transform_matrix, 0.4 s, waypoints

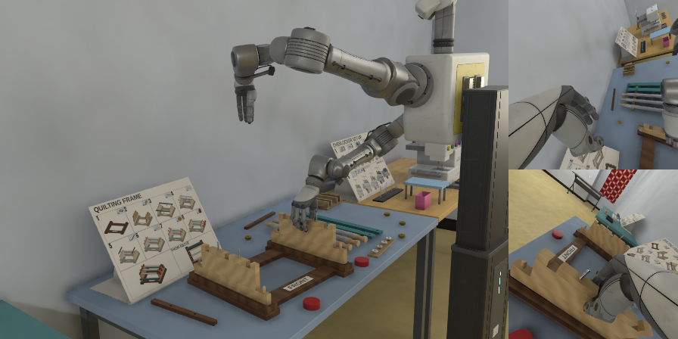R 398 293 135, 0 1 -100, 0 100 1, 13, tips 16 34 134, 25 62 136, 6 64 136, -11 63 131. L 534 430 532, -1 0 -100, -76 65 0, 32, tips 15 -27 134, 25 -75 136, 6 -74 135, -12 -75 132. Base. Camera -686 1620 739, 69 -69 -22, -71 -71 -3
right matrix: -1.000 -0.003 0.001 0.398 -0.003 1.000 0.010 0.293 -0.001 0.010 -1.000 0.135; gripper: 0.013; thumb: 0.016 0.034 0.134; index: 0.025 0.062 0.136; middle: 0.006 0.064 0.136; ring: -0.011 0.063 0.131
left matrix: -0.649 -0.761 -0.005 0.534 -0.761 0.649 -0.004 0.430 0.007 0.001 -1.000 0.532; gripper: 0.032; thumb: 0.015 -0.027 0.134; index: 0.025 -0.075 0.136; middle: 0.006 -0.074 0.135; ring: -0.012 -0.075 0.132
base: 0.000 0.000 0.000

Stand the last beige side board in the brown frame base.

right matrix: -1.000 -0.003 0.026 0.396 -0.002 1.000 0.012 0.292 -0.026 0.012 -1.000 0.123; gripper: 0.000; thumb: 0.016 0.052 0.129; index: 0.023 0.049 0.130; middle: 0.006 0.062 0.135; ring: -0.011 0.060 0.130
left matrix: -0.649 -0.761 -0.006 0.533 -0.761 0.649 -0.004 0.430 0.007 0.002 -1.000 0.532; thumb: 0.014 -0.026 0.134
